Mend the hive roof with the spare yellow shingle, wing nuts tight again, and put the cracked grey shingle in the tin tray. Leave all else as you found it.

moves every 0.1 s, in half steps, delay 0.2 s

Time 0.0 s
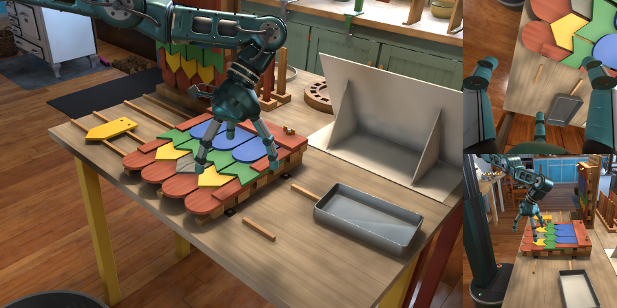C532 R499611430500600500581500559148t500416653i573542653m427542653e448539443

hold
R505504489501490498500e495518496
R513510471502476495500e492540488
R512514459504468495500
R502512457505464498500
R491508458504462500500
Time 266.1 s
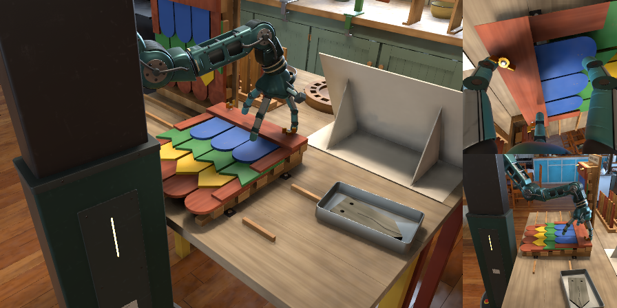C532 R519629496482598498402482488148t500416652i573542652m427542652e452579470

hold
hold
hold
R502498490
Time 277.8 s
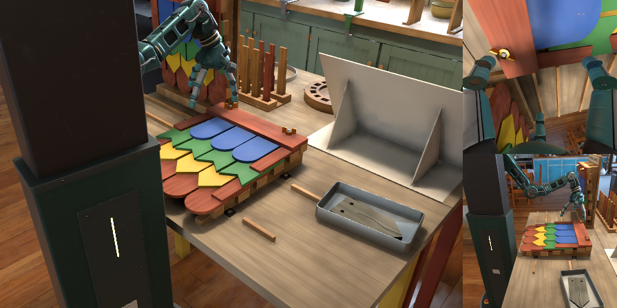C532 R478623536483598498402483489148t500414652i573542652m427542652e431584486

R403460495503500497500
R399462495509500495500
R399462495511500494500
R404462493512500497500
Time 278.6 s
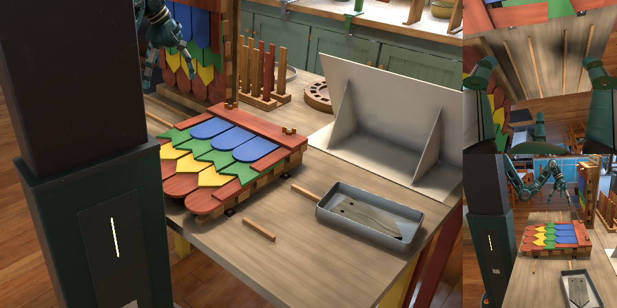C532 R444607535488599510401490488148t500415652i573542652m427542652e414592480

hold
hold
R499500502502500501500
hold
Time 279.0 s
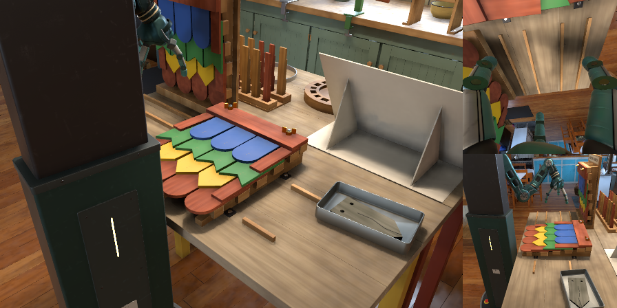C532 R442606535488599512401490487148t500415652i573542652m427542652e413592480

hold
hold
hold
hold
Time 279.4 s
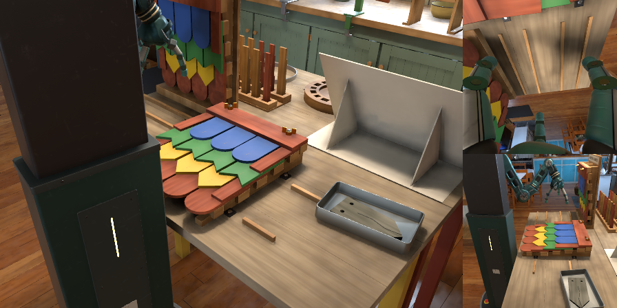C532 R441606535488598513401490487148t500415652i573542652m427542652e413592480

hold
hold
hold
hold
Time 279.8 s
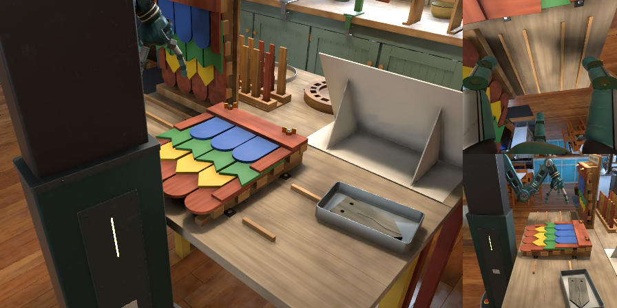C532 R441606535488598513401490487148t500415652i573542652m427542652e413592480

hold
hold
hold
hold
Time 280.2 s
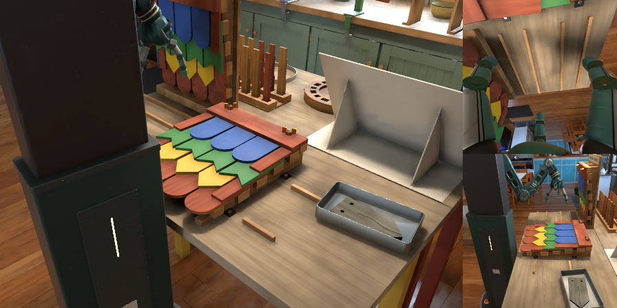C532 R441606535488598513401490487148t500415652i573542652m427542652e413592480

done
